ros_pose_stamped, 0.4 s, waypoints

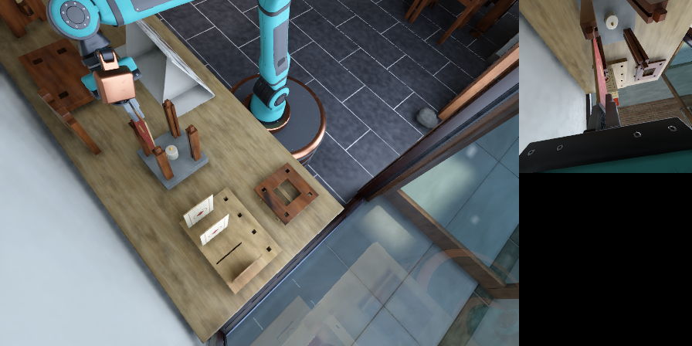R 631 345 311, -24 56 -79, -92 -39 0, 3. Camera 561 812 919, -25 -35 -90, -93 34 12
pose: {position: {x: 0.6306, y: 0.3454, z: 0.3107}, orientation: {x: -0.788, y: 0.524, z: 0.269, w: 0.179}}
gripper: {position: 0.0032}

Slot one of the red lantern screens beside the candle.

pose: {position: {x: 0.6312, y: 0.3453, z: 0.2285}, orientation: {x: -0.788, y: 0.524, z: 0.268, w: 0.179}}
gripper: {position: 0.0000}
